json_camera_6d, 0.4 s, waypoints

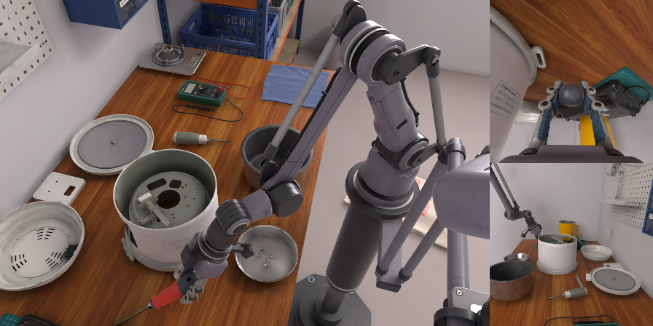R -123 260 812, -43 70 57, 31 71 -63, 33. Camera 868, 0 -66 -75
{"arm": {"position": [-0.123, 0.260, 0.812], "rotation": [0.846, 0.094, 0.526, 0.315, 0.707, -0.633], "gripper": 0.033}}

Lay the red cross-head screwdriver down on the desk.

{"arm": {"position": [-0.106, 0.297, 0.863], "rotation": [0.915, -0.048, 0.400, 0.314, 0.706, -0.635], "gripper": 0.000}}
